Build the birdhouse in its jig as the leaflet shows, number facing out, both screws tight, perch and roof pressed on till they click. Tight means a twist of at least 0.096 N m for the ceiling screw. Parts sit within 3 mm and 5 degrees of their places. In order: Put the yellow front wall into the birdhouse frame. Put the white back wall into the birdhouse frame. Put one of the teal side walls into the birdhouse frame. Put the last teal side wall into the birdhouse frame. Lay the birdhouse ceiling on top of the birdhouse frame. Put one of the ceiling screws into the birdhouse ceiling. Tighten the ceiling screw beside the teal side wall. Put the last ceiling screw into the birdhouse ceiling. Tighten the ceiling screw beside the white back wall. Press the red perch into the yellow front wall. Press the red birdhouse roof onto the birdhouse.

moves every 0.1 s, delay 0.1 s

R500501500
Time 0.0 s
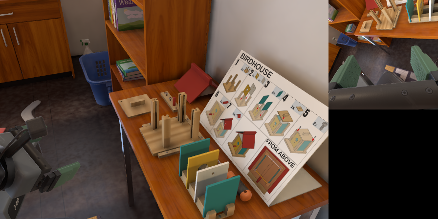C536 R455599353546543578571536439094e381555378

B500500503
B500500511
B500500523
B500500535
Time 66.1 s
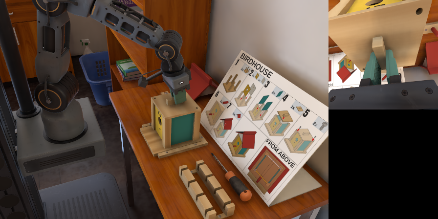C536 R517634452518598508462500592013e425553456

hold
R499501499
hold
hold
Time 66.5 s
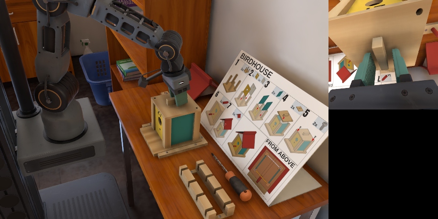C536 R517634452518598508462500592034e425553456

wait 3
R498494499500500500488
R498487500
R497483507500499500500
R496484515500497500500
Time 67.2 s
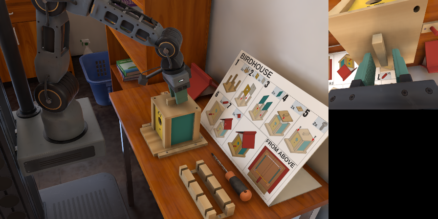C536 R517631452518598508462500592034e424553456

R494490527500496501500
R493498536500494502500
R492505543499493502500
R491509547499493502500
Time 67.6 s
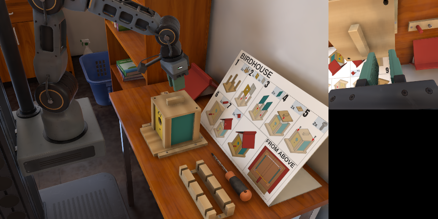C536 R516627463516598508456500590022e421553458

R491510549499492502500
R491512548499492502500
R491515546499491502500
R492519543499489502500
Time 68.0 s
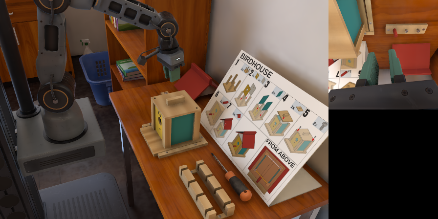C536 R512631485512599507446501584022e422553460

R493525538498486503500
R493531534498484504500
R493536529497482504500
R494539525497482503500
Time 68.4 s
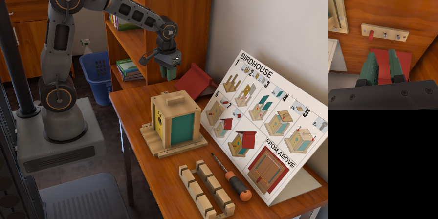C536 R509643504505600505428500569022e433556468

R495537519497484503500
R496532514497488502500
R497525509498492501500
R498518504500495501500
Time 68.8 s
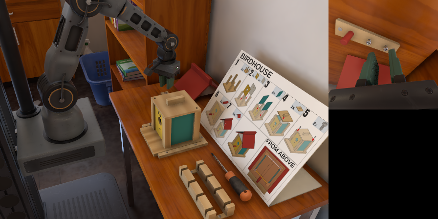C536 R507657511501600500415500553022e440559474

R498510501
R499505500
R499502499
hold
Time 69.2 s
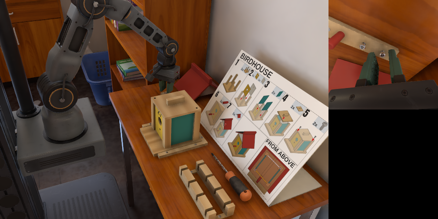C536 R507662513499600500413499549022e443561476

hold
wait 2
R499504500500500499500
R499508500
R499509500
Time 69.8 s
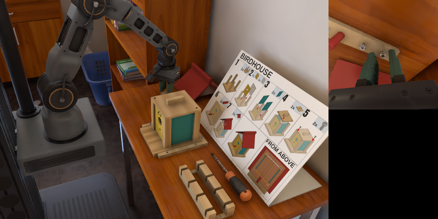C536 R507663512500600500413500549022e443561476

R499506500
R499503499
hold
hold
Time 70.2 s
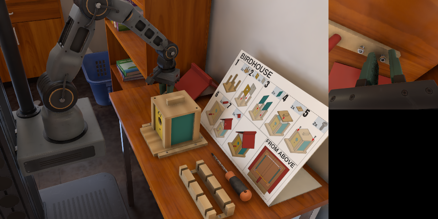C536 R507666512500600500413500549022e444562477

R498501500500500500478
hold
hold
R499500499
hold
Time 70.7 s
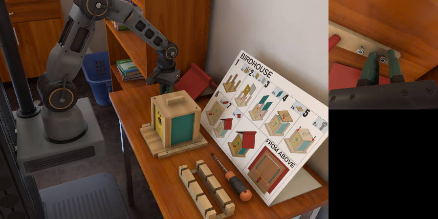C536 R507666513500600500413500549015e444562477

hold
hold
hold
R499497499
R498493498500498500500
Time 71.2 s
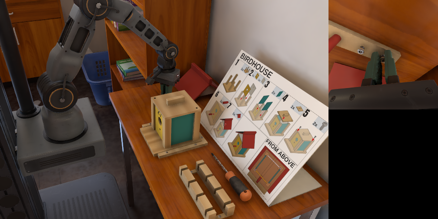C536 R507666513500600500413500549009e444562477

R497485494500494500500
R497477489500489500500
R496470483500483500500
R495465478500477500500
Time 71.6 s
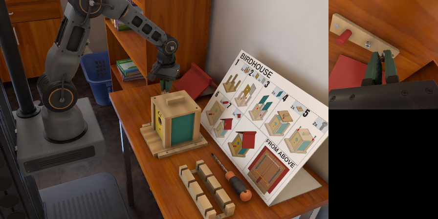C536 R507658509500600501407500538009e441560474

R494462475500473500500
R493461473500471500500
R493462471499470500500
R493462469499469500500
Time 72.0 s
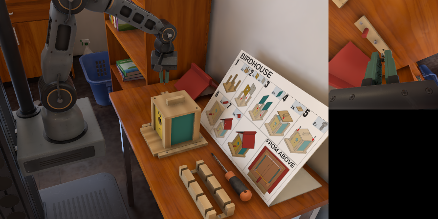C536 R505641499500600501400500497009e430555466

R493467467499468500500
R492474465500468500500
R491481461500467500500
R491487457499466500500
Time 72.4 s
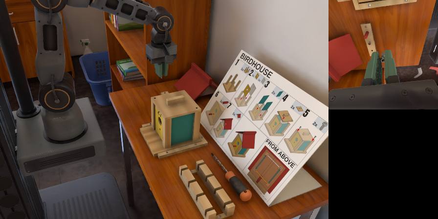C536 R501627482500600501417500445009e417552459

R491494455499466500500
R491501456499467500500
R492506462499472500500
R493508469499478500500
